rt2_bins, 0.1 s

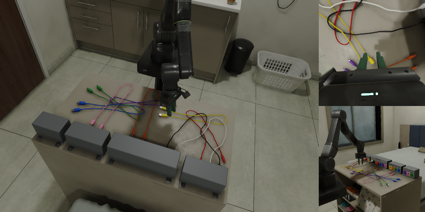R 514 187 924, 6 17 -98, 95 -31 0, 26. Base. Camera 1232 287 1739, -66 -15 -74, -30 95 7

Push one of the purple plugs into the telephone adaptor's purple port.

0 114 123 128 128 128 154 194 128 128 128
